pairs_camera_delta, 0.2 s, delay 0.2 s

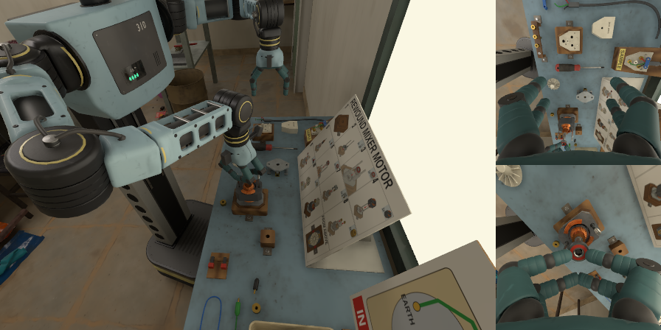R -16 35 640, 7 71 70, 76 42 -50, 14, tips 19 -15 108, 19 16 108, -19 5 108, -19 -5 108. L 75 -258 779, 7 71 70, 99 2 -12, 90, tips 19 53 131, 19 -53 131, -19 -53 131, -19 53 131. Base. Camera 619, -7 -71 -70

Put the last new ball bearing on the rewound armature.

R: position x=+4 y=+14 z=+16 rotation rx=-0.7 ry=+0.1 rz=-0.1 grip=-14 thumb thumb_x=+0 thumb_y=+17 thumb_z=-16 index index_x=+0 index_y=-24 index_z=-26 middle middle_x=+0 middle_y=-23 middle_z=-27 ring ring_x=+0 ring_y=+23 ring_z=-28 | L: position x=+0 y=+0 z=+0 grip=-1 thumb thumb_x=+0 thumb_y=+0 thumb_z=+0 index index_x=+0 index_y=+0 index_z=+0 middle middle_x=+0 middle_y=+0 middle_z=+0 ring ring_x=+0 ring_y=+1 ring_z=+0 | base forward=+0 left=+0 turn_left=+0.0
